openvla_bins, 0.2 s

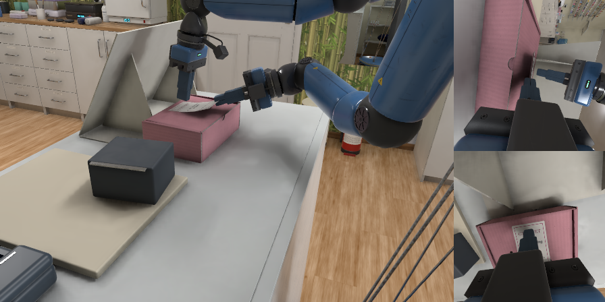R -108 -141 899, -19 87 46, 40 -36 84, 0. L -18 -128 897, -95 25 16, -29 -91 -29, 0. Base. Camera 381, 3 -90 -44

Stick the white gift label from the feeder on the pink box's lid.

127 137 132 127 127 131 0 128 128 128 128 128 128 0 128 128 128
